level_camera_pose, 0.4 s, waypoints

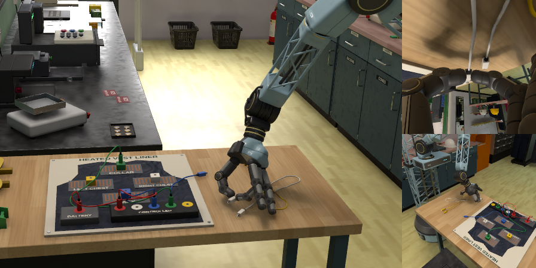R 122 807 1588, -28 82 -49, 79 -9 -60, 6, tips 0 -16 157, 30 108 170, 0 13 160, -30 107 171. Base. Camera 1701, 1 36 93, 100 -4 0
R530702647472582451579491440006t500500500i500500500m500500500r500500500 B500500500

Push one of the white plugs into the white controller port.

R530701647472582451579491440000t500505498i500494503m500491495r500501500
